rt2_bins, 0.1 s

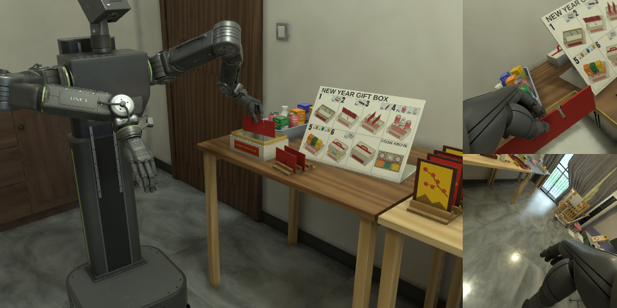R 555 -91 925, 0 0 -100, 100 0 0, 81, tips 13 -10 103, 18 89 104, 3 90 105, -11 90 102, -24 88 86. L 196 566 894, 25 8 -97, 7 -100 -6, 0, tips 13 -34 105, 19 -46 105, 5 -45 105, -8 -35 47, -18 -35 43. Base. Camera 1550 -498 1386, -77 53 -35, 57 82 -2

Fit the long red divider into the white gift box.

0 128 128 128 128 128 128 0 128 128 128 128 128 128 128 128 128 128 128 128 128 128 128 129 128 123 126 129 128 254 128 128 128 128 128 128 128 128 128 128 128 128 128 128 128 128 128 128
